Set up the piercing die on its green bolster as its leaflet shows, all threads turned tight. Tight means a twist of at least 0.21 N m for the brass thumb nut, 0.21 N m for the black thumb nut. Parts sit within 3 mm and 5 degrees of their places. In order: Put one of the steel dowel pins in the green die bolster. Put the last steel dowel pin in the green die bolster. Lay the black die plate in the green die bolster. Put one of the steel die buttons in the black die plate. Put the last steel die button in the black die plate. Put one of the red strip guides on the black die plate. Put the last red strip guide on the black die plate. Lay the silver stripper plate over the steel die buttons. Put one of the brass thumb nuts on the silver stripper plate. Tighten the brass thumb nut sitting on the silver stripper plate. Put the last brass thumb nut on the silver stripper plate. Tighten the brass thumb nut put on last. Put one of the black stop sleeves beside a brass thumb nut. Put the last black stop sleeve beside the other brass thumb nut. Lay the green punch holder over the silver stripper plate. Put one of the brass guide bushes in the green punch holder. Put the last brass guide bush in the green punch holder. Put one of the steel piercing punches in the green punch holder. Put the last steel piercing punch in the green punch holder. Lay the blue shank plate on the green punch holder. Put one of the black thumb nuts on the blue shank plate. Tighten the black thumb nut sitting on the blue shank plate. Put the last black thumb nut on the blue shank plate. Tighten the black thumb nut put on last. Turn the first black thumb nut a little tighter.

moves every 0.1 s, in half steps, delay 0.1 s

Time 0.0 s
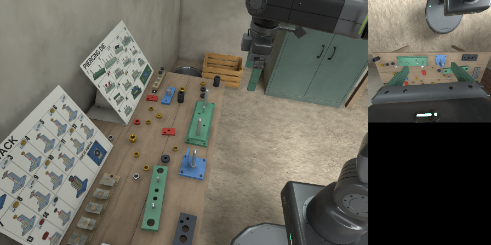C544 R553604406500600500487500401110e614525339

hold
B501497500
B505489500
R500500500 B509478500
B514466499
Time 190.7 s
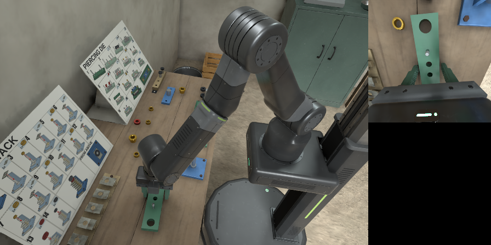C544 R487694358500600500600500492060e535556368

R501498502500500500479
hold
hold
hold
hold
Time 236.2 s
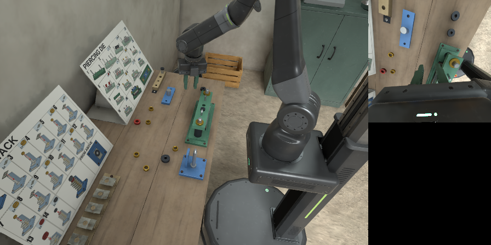C544 R513664474500600500599500516030e559536428

R448512597500512500500
R448510597501512502500
R451510598501512502500
R452510597503512501500
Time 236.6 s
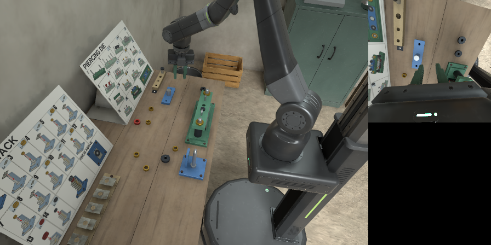C544 R502667495500600500600500507030e549546441

R451510595503512501500
R449510596501514502500
R451510598501514502500
R451512595501512502500
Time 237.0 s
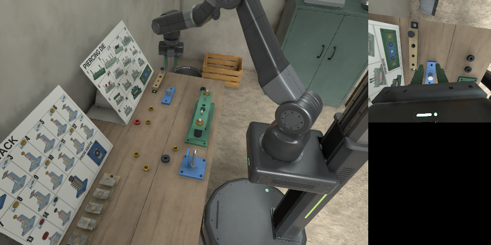C544 R492669514500600500600500499030e540558454

R455520585501510502500
R462530571501508502500
R477536545503506501500
R490534521
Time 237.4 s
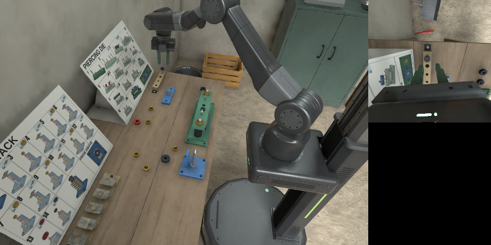C544 R482675534500600500600500490030e533575466

R498520504
R502506499
hold
hold
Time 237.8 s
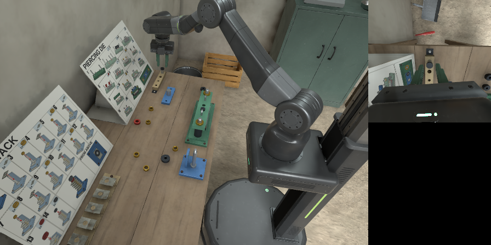C544 R481679536500600501599500490030e531580468

hold
hold
R501496497
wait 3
R502502496
R502508496498500501500
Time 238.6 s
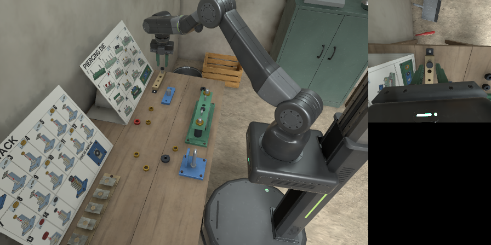C544 R481679536500600501599500490030e531580468

R502514499
R502516499
R501514497
R501510497
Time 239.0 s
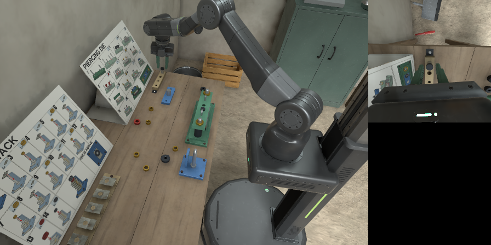C544 R481682536499600500599501490030e531581469

hold
R503500498
R503498498500502500479
hold
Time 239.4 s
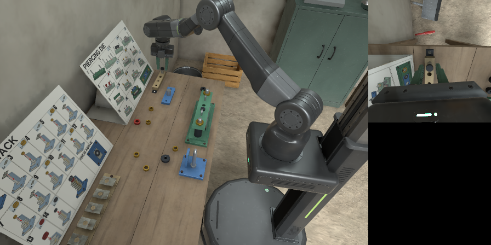C544 R481684536499600500599501490030e530582469

hold
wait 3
R501496497
R501490497
R501482497
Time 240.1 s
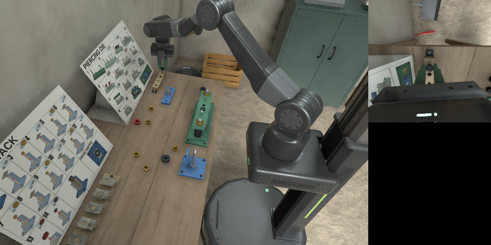C544 R481684536500600500599500489018e530582469

R502470499
R502460496
R511446484
R521438463
